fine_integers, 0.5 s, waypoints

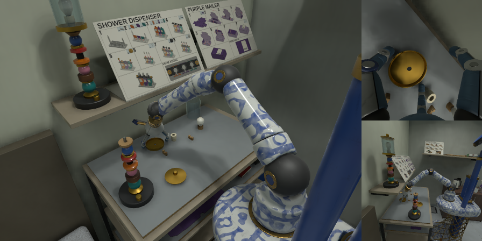R 714 4 50, 48 -15 -87, 15 -96 25, 124, tips 0 -70 147, 61 35 147, -60 35 147. Base. Camera -98 485 734, 65 -54 -54, -66 -75 -5
71424,356,5038,28344,3015,6982,12365,0,-6996,14682,6064,3461,14657,-6050,3460,14674,0,0,0

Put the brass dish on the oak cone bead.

71460,369,4414,28342,3016,6999,12394,0,-7008,14679,6090,3470,14651,-6066,3467,14672,10,-4,-2
